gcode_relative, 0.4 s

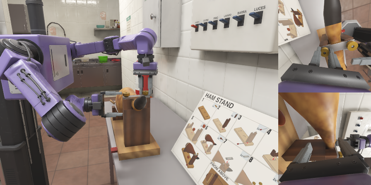R 396 -56 207, 100 2 -1, 0 16 99, 87. L 512 -107 277, 0 0 -100, -97 24 0, 27. Base. Camera 460 -861 469, 3 97 -25, 100 -3 -1

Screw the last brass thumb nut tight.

T2 G91 G1 X-0.4 Y-0.5 Z0.9 A0.0 B0.3 C34.5 S36.7
